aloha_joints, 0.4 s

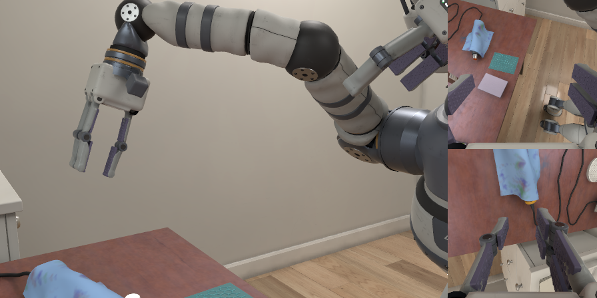R joints 154 -22 -70 70 73 -84 44, 572 -296 958, 36 4 -93, 93 1 36, 38. L joints 150 47 112 110 129 74 7, 336 41 1086, 19 -71 -68, -96 -29 4, 120. Torso joints 339. Camera 790 442 1130, -51 -84 -20, -85 52 -1
[2.618, 0.828, 1.952, 1.918, 2.253, 1.287, 0.117, 1.00, 2.695, -0.381, -1.226, 1.228, 1.277, -1.467, 0.773, 0.32, 0.339]

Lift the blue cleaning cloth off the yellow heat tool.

[2.618, 0.829, 1.952, 1.918, 2.253, 1.287, 0.117, 1.00, 2.658, -0.404, -0.934, 1.187, 1.144, -1.146, 0.665, 0.32, 0.339]
